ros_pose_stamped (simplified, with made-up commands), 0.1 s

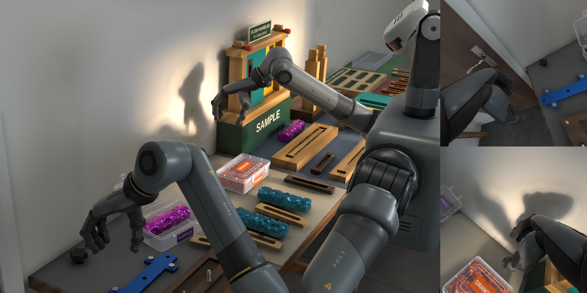R 604 -280 194, 12 20 -97, 98 13 15, 49, tips 17 14 123, 26 79 124, 6 79 124, -16 80 121. L 512 416 193, -1 0 -100, -99 -14 1, 48, tips 17 -14 124, 26 -79 125, 6 -79 124, -15 -79 121. Base. Camera -69 1209 826, 39 -83 -41, -90 -43 2
right_pose: {position: {x: 0.6043, y: -0.2800, z: 0.1935}, orientation: {x: -0.647, y: -0.753, z: -0.116, w: 0.023}}
right_gripper: {position: 0.0487}
right_thumb: {thumb_x: 0.0170, thumb_y: 0.0141, thumb_z: 0.1234}
right_index: {index_x: 0.0265, index_y: 0.0791, index_z: 0.1244}
right_middle: {middle_x: 0.0056, middle_y: 0.0793, middle_z: 0.1242}
right_ring: {ring_x: -0.0155, ring_y: 0.0797, ring_z: 0.1210}
left_pose: {position: {x: 0.5119, y: 0.4165, z: 0.1933}, orientation: {x: 0.754, y: -0.656, z: -0.004, w: 0.006}}
left_gripper: {position: 0.0476}
left_thumb: {thumb_x: 0.0167, thumb_y: -0.0145, thumb_z: 0.1238}
left_index: {index_x: 0.0264, index_y: -0.0785, index_z: 0.1248}
left_middle: {middle_x: 0.0056, middle_y: -0.0787, middle_z: 0.1245}
left_ring: {ring_x: -0.0155, ring_y: -0.0791, ring_z: 0.1208}
base: {forward: 0.0000, left: 0.0000, turn_left: 0.000}

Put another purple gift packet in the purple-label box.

right_pose: {position: {x: 0.5932, y: -0.2995, z: 0.1898}, orientation: {x: -0.653, y: -0.749, z: -0.111, w: 0.019}}
right_gripper: {position: 0.0493}
right_thumb: {thumb_x: 0.0171, thumb_y: 0.0138, thumb_z: 0.1234}
right_index: {index_x: 0.0270, index_y: 0.0798, index_z: 0.1243}
right_middle: {middle_x: 0.0056, middle_y: 0.0797, middle_z: 0.1241}
right_ring: {ring_x: -0.0160, ring_y: 0.0800, ring_z: 0.1210}
left_pose: {position: {x: 0.5118, y: 0.4164, z: 0.1935}, orientation: {x: 0.754, y: -0.656, z: -0.004, w: 0.006}}
left_thumb: {thumb_x: 0.0168, thumb_y: -0.0144, thumb_z: 0.1239}
left_index: {index_x: 0.0260, index_y: -0.0786, index_z: 0.1248}
left_middle: {middle_x: 0.0056, middle_y: -0.0788, middle_z: 0.1245}
left_ring: {ring_x: -0.0150, ring_y: -0.0787, ring_z: 0.1209}
base: {forward: -0.0001, left: 0.0000, turn_left: 0.000}
